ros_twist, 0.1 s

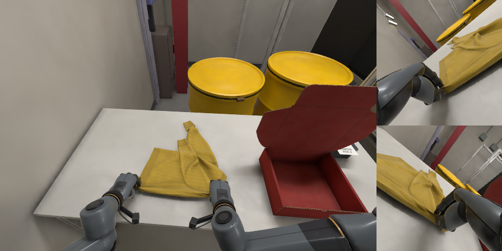R 393 -56 31, 25 1 -97, 97 2 25, 0, tips 16 43 121, 24 58 125, 6 58 125, -13 52 121. L 380 247 30, 24 1 -97, -97 -3 -24, 0, tips 19 -44 122, 25 -60 125, 6 -57 125, -13 -52 121. Base. Head 7 46. Camera 130 10 669, 69 8 -72, 12 -99 0

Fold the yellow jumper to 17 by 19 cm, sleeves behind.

right_twist: {linear: {x: -0.017, y: -0.008, z: -0.015}, angular: {x: 0.00, y: 0.00, z: 0.00}}
right_gripper: {position: 0.000}
right_thumb: {thumb_x: 0.000, thumb_y: 0.000, thumb_z: 0.000}
right_index: {index_x: 0.000, index_y: 0.000, index_z: 0.000}
right_middle: {middle_x: 0.000, middle_y: 0.000, middle_z: 0.000}
right_ring: {ring_x: 0.000, ring_y: 0.000, ring_z: 0.000}
left_twist: {linear: {x: -0.011, y: -0.004, z: -0.016}, angular: {x: 0.00, y: 0.00, z: 0.00}}
left_gripper: {position: 0.000}
left_thumb: {thumb_x: 0.000, thumb_y: 0.000, thumb_z: 0.000}
left_index: {index_x: 0.000, index_y: 0.000, index_z: 0.000}
left_middle: {middle_x: 0.000, middle_y: 0.000, middle_z: 0.000}
left_ring: {ring_x: 0.000, ring_y: 0.000, ring_z: 0.000}
cmd_vel: {linear: {x: 0.000, y: 0.000}, angular: {z: 0.00}}
head: {pan: 0.00, tilt: 0.00}
